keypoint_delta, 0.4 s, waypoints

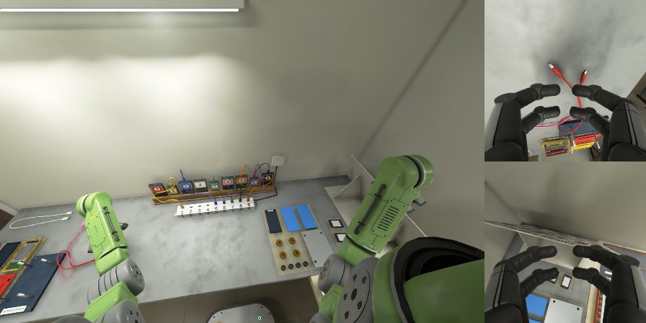R 537 480 327, 59 76 26, 40 0 -92, 21, tips 19 -18 131, 18 18 130, -18 18 131, -18 -18 130. L -592 747 259, -27 94 -20, 15 -16 -98, 15, tips 18 16 130, 18 -15 129, -18 -15 130, -18 15 129. Base. Camera 806, 0 69 72, 100 0 0

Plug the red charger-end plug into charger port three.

R500500499498500506502500498t500499500i500500500m500501500r500499500 L491496491492501510529507514t500501501i500498501m500498501r500502501 B500500500
